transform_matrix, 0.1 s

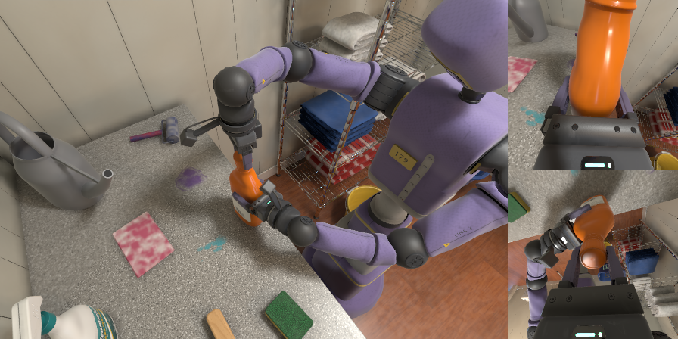R 421 -202 264, -2 1 -100, -13 -99 0, 38. L 419 -200 138, 18 -97 -14, -98 -18 0, 59. Camera 595 127 711, -31 -51 -80, -84 55 -2
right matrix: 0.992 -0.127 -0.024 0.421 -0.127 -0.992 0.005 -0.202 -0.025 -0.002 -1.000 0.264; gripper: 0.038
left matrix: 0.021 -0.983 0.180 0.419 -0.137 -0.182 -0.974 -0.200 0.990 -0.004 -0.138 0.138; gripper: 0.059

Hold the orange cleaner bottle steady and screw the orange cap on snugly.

right matrix: 0.992 -0.128 0.006 0.420 -0.128 -0.992 -0.002 -0.202 0.007 0.002 -1.000 0.262; gripper: 0.028
left matrix: 0.023 -0.983 0.183 0.419 -0.137 -0.185 -0.973 -0.200 0.990 -0.002 -0.139 0.137; gripper: 0.048
